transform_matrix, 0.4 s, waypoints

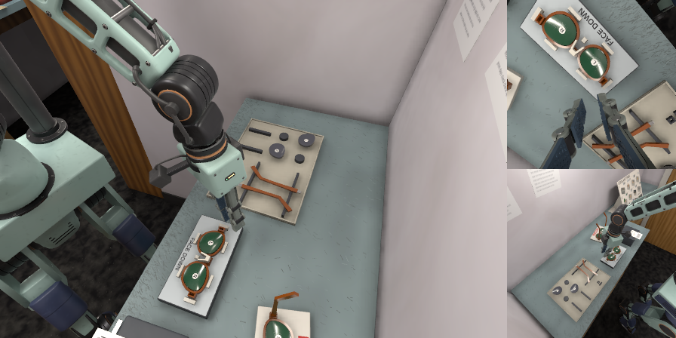R 431 209 967, 15 3 -99, -96 24 -14, 22. Camera 638 -6 1460, -37 52 -77, 82 58 -1
matrix: -0.237 -0.960 0.153 0.431 -0.969 0.244 0.034 0.209 -0.070 -0.140 -0.988 0.967; gripper: 0.022

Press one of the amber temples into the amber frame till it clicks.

matrix: -0.581 -0.762 0.286 0.438 -0.784 0.618 0.057 0.268 -0.220 -0.191 -0.957 0.967
